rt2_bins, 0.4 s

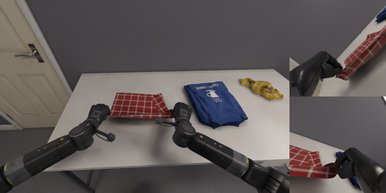R 511 -189 930, 56 -1 -83, 76 -38 52, 0, tips 15 42 122, 21 57 125, 4 56 125, -13 52 121, -28 55 109. L 514 172 930, 56 0 -83, -80 26 -54, 0, tips 14 -43 125, 24 -52 126, 4 -51 127, -13 -47 122, -27 -49 109. Base. Head -3 45. Camera 73 -4 1486, 71 -4 -70, -5 -100 0

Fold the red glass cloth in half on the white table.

0 92 129 106 129 132 128 255 128 128 128 128 128 128 128 128 128 128 128 128 128 128 128 91 128 106 128 132 128 255 128 128 128 128 128 128 128 128 128 128 128 128 128 128 128 128 128 128 128 128
